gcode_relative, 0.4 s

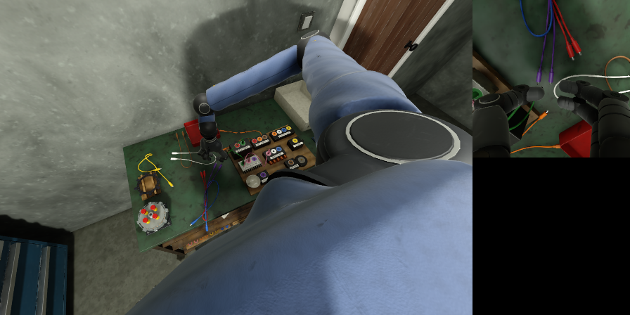R 586 -285 894, 0 0 -100, 83 56 0, 22, tips 0 -23 159, 15 22 160, -15 21 160. Base. Head -39 58. Camera 110 -52 1742, 41 -33 -85, -63 -77 0

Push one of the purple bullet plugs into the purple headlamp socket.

G91 G1 X-6.8 Y10.2 Z-18.4 A-2.4 B3.3 C-1.1 S21.9
